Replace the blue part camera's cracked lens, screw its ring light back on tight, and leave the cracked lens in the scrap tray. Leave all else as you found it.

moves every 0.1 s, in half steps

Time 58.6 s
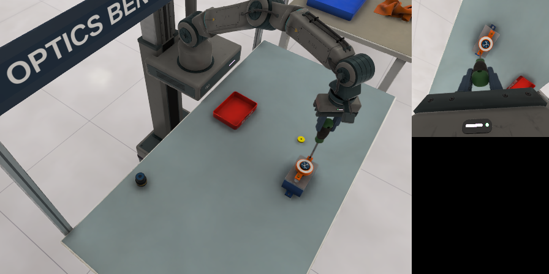C553 R595686402500600500400500501031e552637478

R498496498500498500509
R495482497500500500500
R488464492500508500500
R475454486498520500500
R454466468500540500500
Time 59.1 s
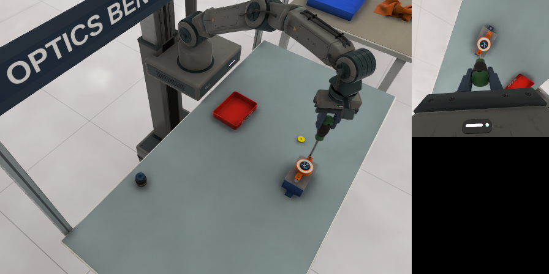C553 R593681400500600500400500507032e550637476

R437482454500556502500
R421494445500568502500
R417498444500572500500
R415500444500574500500
R417504444500574500500
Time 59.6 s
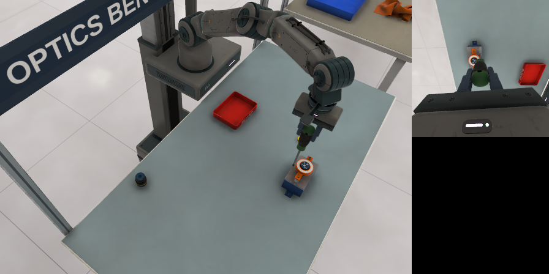C553 R574679388500600500420500560032e542640467

R426522448500574500500e477524463
R435542455502574500500e484524476
R455564465504574497500
R467576473505572491500
R477578484506564475500
